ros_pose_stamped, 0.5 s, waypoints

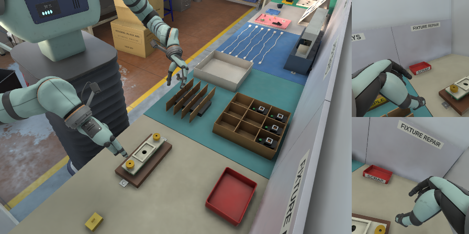R 489 -140 191, 19 35 -92, 97 -19 13, 31, tips 12 9 104, 12 70 105, 5 36 63. L 402 187 181, 23 -61 -75, -97 -6 -25, 31, tips 12 -9 104, 12 -70 105, 6 -36 63. Base. Camera 817 -309 657, -45 55 -71, 75 66 3
right_pose: {position: {x: 0.4895, y: -0.1401, z: 0.1910}, orientation: {x: -0.746, y: -0.634, z: -0.191, w: 0.073}}
right_gripper: {position: 0.0312}
right_thumb: {thumb_x: 0.0125, thumb_y: 0.0092, thumb_z: 0.1043}
right_index: {index_x: 0.0123, index_y: 0.0697, index_z: 0.1054}
right_middle: {middle_x: 0.0055, middle_y: 0.0363, middle_z: 0.0625}
left_pose: {position: {x: 0.4019, y: 0.1870, z: 0.1806}, orientation: {x: 0.654, y: -0.670, z: 0.321, w: 0.139}}
left_gripper: {position: 0.0312}
left_thumb: {thumb_x: 0.0125, thumb_y: -0.0092, thumb_z: 0.1043}
left_index: {index_x: 0.0123, index_y: -0.0697, index_z: 0.1054}
left_middle: {middle_x: 0.0055, middle_y: -0.0363, middle_z: 0.0626}
base: {forward: 0.0000, left: 0.0000, turn_left: 0.000}

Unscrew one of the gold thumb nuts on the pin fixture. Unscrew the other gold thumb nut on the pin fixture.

right_pose: {position: {x: 0.4840, y: -0.1288, z: 0.1586}, orientation: {x: -0.572, y: -0.817, z: -0.056, w: 0.053}}
right_gripper: {position: 0.0311}
right_thumb: {thumb_x: 0.0124, thumb_y: 0.0089, thumb_z: 0.1043}
right_index: {index_x: 0.0123, index_y: 0.0699, index_z: 0.1054}
right_middle: {middle_x: 0.0055, middle_y: 0.0363, middle_z: 0.0618}
left_pose: {position: {x: 0.4305, y: 0.1117, z: 0.1624}, orientation: {x: 0.560, y: -0.806, z: 0.176, w: 0.078}}
left_gripper: {position: 0.0311}
left_thumb: {thumb_x: 0.0125, thumb_y: -0.0089, thumb_z: 0.1043}
left_index: {index_x: 0.0122, index_y: -0.0699, index_z: 0.1054}
left_middle: {middle_x: 0.0055, middle_y: -0.0364, middle_z: 0.0628}
base: {forward: -0.0001, left: 0.0000, turn_left: 0.000}
